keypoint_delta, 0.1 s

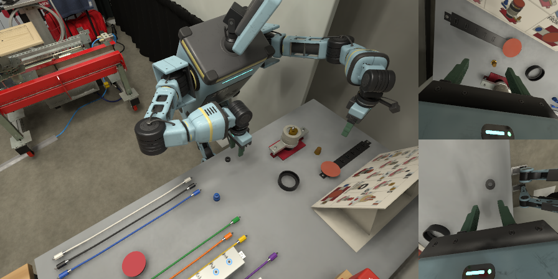R 85 822 631, 0 100 0, -56 0 83, 42. L 507 704 637, 1 100 0, -71 0 -70, 82. Base. Camera 884, -3 77 64, 100 4 0

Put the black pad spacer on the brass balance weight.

R472519494499500499499500499 L500500500500501500500500500 B500500500
